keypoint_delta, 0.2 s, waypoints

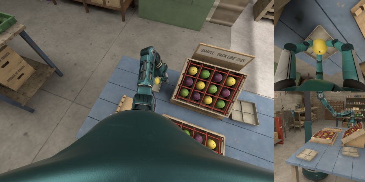R 129 698 455, 0 100 0, -99 0 11, 42, tips 0 -29 151, 26 15 152, -25 14 151. Base. Camera 799, 0 88 47, 100 0 0

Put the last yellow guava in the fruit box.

R512468465485499498516499499t500513495i481490491m518490492 B500500500
